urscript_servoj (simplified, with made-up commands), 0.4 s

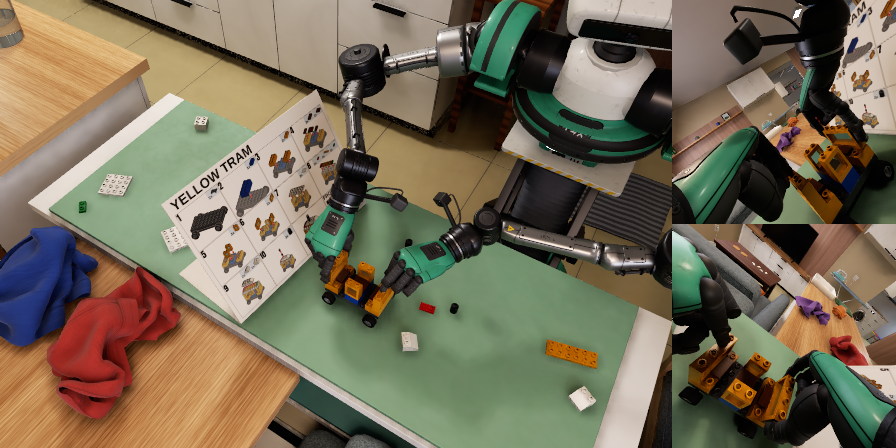R joints 62 63 -53 103 54 -66 37, 580 -291 90, 0 1 -100, 100 1 0, 40, tips 15 7 124, 15 79 125, 6 45 63, -10 43 56, -22 42 51. L joints 84 13 -94 92 -1 -50 87, 581 -173 115, 52 -31 -79, -69 39 -61, 0, tips 21 -44 80, 17 -48 125, 6 -44 74, -10 -40 66, -22 -39 59. Torso joints 218. Base. Camera 1104 48 1017, -52 -34 -78, -54 84 0
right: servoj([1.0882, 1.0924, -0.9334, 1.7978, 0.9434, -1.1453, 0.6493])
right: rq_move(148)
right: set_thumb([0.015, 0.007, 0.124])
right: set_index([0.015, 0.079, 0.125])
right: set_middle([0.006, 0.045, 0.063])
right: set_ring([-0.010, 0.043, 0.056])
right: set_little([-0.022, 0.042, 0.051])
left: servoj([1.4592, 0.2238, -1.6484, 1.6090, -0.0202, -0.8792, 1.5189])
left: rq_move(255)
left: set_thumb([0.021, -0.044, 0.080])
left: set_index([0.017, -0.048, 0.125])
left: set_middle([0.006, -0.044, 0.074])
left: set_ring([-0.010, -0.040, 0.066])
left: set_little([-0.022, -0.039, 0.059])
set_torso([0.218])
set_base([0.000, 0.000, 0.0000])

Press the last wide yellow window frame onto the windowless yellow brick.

right: servoj([1.0744, 1.0879, -0.9390, 1.7874, 0.9326, -1.1273, 0.6502])
right: rq_move(187)
right: set_thumb([0.015, 0.035, 0.121])
right: set_index([0.018, 0.054, 0.120])
left: servoj([1.4557, 0.2170, -1.6496, 1.5952, -0.0219, -0.8721, 1.5197])
left: set_index([0.018, -0.043, 0.122])
left: set_middle([0.007, -0.043, 0.075])
left: set_ring([-0.010, -0.040, 0.067])
set_base([0.000, 0.000, 0.0002])
